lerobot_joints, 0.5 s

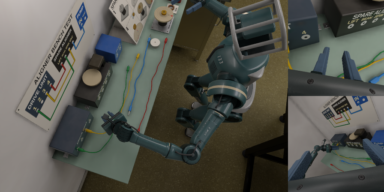R joints 79 31 -18 132 -108 83 59, 371 -63 399, 62 77 -13, 68 -62 -39, 110. L joints 60 73 -50 79 -74 57 -36, 578 450 84, 65 -39 -65, -52 -85 -1, 29. Torso joints 318. Base. Camera 312 725 1229, 10 -36 -93, -95 -30 2
{"right_j1.pos": 79.3, "right_j2.pos": 30.8, "right_j3.pos": -18.3, "right_j4.pos": 131.7, "right_j5.pos": -108.4, "right_j6.pos": 82.9, "right_j7.pos": 59.2, "right_grip.pos": 100, "left_j1.pos": 60.3, "left_j2.pos": 73.5, "left_j3.pos": -49.9, "left_j4.pos": 79.1, "left_j5.pos": -74.0, "left_j6.pos": 56.7, "left_j7.pos": -35.6, "left_grip.pos": 26, "t1.pos": 318.0, "forward.pos": 0.0, "left.pos": 0.0, "turn_left.pos": 0.0}

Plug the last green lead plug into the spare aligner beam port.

{"right_j1.pos": 79.2, "right_j2.pos": 30.8, "right_j3.pos": -18.3, "right_j4.pos": 131.7, "right_j5.pos": -108.4, "right_j6.pos": 82.9, "right_j7.pos": 59.2, "right_grip.pos": 100, "left_j1.pos": 58.7, "left_j2.pos": 68.0, "left_j3.pos": -48.9, "left_j4.pos": 88.4, "left_j5.pos": -69.6, "left_j6.pos": 60.0, "left_j7.pos": -42.1, "left_grip.pos": 26, "t1.pos": 317.9, "forward.pos": 0.1, "left.pos": 0.0, "turn_left.pos": 0.0}
